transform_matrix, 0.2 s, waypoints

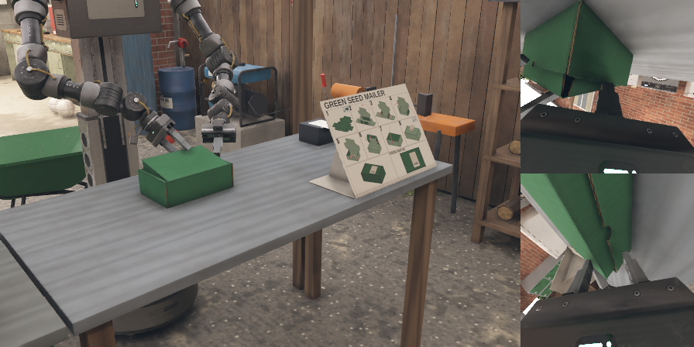R 596 -25 99, 55 48 -68, -76 -4 -65, 54. L 662 62 92, 71 -57 -42, 62 78 0, 0. Base. Camera 1961 -754 574, -75 57 -34, 61 79 -2
right matrix: 0.339 -0.760 0.554 0.596 -0.875 -0.038 0.483 -0.025 -0.346 -0.649 -0.678 0.099; gripper: 0.054
left matrix: -0.325 0.625 0.710 0.662 0.260 0.781 -0.568 0.062 -0.909 0.000 -0.416 0.092; gripper: 0.000
base: 0.000 0.000 0.000

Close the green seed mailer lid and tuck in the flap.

right matrix: 0.338 -0.763 0.551 0.596 -0.875 -0.040 0.482 -0.025 -0.346 -0.645 -0.682 0.077
left matrix: -0.338 0.623 0.705 0.662 0.272 0.782 -0.561 0.062 -0.901 0.003 -0.434 0.084
